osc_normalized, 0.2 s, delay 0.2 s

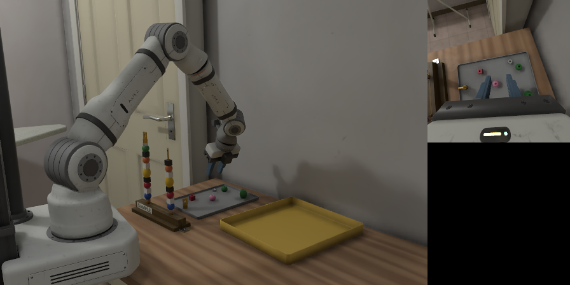R 585 313 110, -5 53 -85, 100 7 -1, 33. Base. Camera -159 -1109 614, 45 86 -24, 88 -47 -3

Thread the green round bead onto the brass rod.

[0.127, 0.105, -0.097, 0.007, 0.011, -0.013, 0.40, 0.000, 0.000, 0.000]
